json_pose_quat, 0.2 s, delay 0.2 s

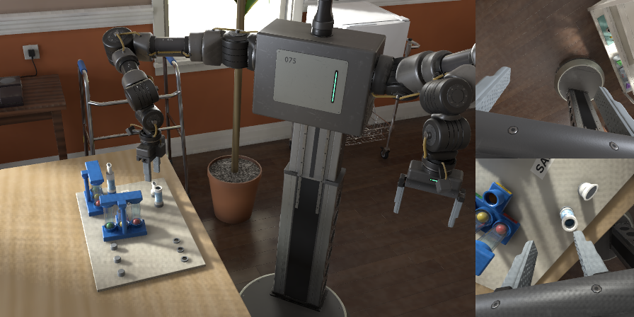R 323 -440 155, 1 0 -100, -100 -6 0, 49. L 489 393 378, 0 0 -100, 0 -100 0, 110. Base. Camera 1552 353 1091, -79 -32 -52, -39 92 4
{"right": {"position": [0.323, -0.440, 0.155], "rotation": [0.002, -0.726, 0.687, -0.002], "gripper": 0.049}, "left": {"position": [0.489, 0.393, 0.378], "rotation": [0.000, 1.000, 0.000, 0.000], "gripper": 0.110}, "base": [0.000, 0.000, 0.000]}

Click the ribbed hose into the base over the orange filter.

{"right": {"position": [0.297, -0.438, 0.117], "rotation": [-0.003, -0.677, 0.736, -0.001]}, "left": {"position": [0.489, 0.392, 0.378]}}
